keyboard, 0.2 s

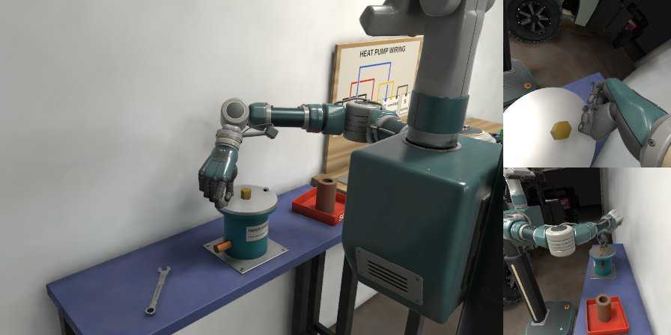R -55 478 933, -1 100 -5, -31 -5 -95, 10, tips 17 29 106, 17 65 108, 7 43 74, -10 40 66, -22 40 59. Camera 1407, 1 38 93, 100 -2 0

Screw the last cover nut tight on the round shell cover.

> d1 s1 q20
